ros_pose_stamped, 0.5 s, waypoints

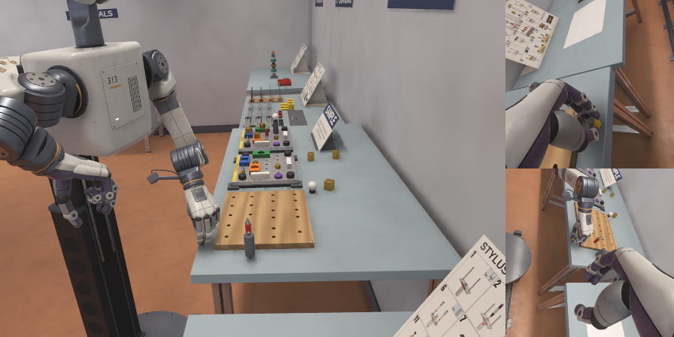R 295 -381 254, 0 1 -100, 26 97 0, 39, tips 15 20 124, 24 74 126, 6 74 125, -10 40 66, -22 39 59. L 343 -66 10, -1 0 -100, -73 69 1, 9, tips 15 -34 124, 24 -57 126, 6 -58 125, -10 -40 61, -21 -40 55. Base. Camera 792 -872 589, -31 87 -39, 95 31 -5
right_pose: {position: {x: 0.2949, y: -0.3813, z: 0.2545}, orientation: {x: -0.129, y: -0.992, z: -0.002, w: 0.001}}
right_gripper: {position: 0.0395}
right_thumb: {thumb_x: 0.0152, thumb_y: 0.0196, thumb_z: 0.1242}
right_index: {index_x: 0.0240, index_y: 0.0741, index_z: 0.1256}
right_middle: {middle_x: 0.0065, middle_y: 0.0739, middle_z: 0.1250}
right_ring: {ring_x: -0.0100, ring_y: 0.0402, ring_z: 0.0661}
right_little: {little_x: -0.0216, little_y: 0.0395, little_z: 0.0594}
left_pose: {position: {x: 0.3426, y: -0.0659, z: 0.0102}, orientation: {x: 0.395, y: -0.918, z: -0.002, w: 0.002}}
left_gripper: {position: 0.0085}
left_thumb: {thumb_x: 0.0147, thumb_y: -0.0343, thumb_z: 0.1242}
left_index: {index_x: 0.0241, index_y: -0.0574, index_z: 0.1256}
left_middle: {middle_x: 0.0063, middle_y: -0.0583, middle_z: 0.1251}
left_ring: {ring_x: -0.0096, ring_y: -0.0401, ring_z: 0.0610}
left_little: {little_x: -0.0208, little_y: -0.0398, little_z: 0.0553}
base: {forward: 0.0000, left: 0.0000, turn_left: 0.000}

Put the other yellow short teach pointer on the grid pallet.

right_pose: {position: {x: 0.2948, y: -0.3806, z: 0.2548}, orientation: {x: -0.129, y: -0.992, z: -0.002, w: 0.001}}
right_thumb: {thumb_x: 0.0144, thumb_y: 0.0195, thumb_z: 0.1242}
right_index: {index_x: 0.0233, index_y: 0.0741, index_z: 0.1257}
right_middle: {middle_x: 0.0066, middle_y: 0.0745, middle_z: 0.1249}
right_ring: {ring_x: -0.0101, ring_y: 0.0402, ring_z: 0.0662}
right_little: {little_x: -0.0214, little_y: 0.0397, little_z: 0.0591}
left_pose: {position: {x: 0.3426, y: -0.0659, z: 0.0302}, orientation: {x: 0.395, y: -0.919, z: 0.001, w: -0.001}}
left_gripper: {position: 0.0000}
left_thumb: {thumb_x: 0.0162, thumb_y: -0.0435, thumb_z: 0.1217}
left_index: {index_x: 0.0228, index_y: -0.0519, index_z: 0.1237}
left_middle: {middle_x: 0.0061, middle_y: -0.0548, middle_z: 0.1239}
left_ring: {ring_x: -0.0096, ring_y: -0.0410, ring_z: 0.0567}
left_little: {little_x: -0.0211, little_y: -0.0406, little_z: 0.0520}
base: {forward: 0.0001, left: -0.0003, turn_left: 0.000}
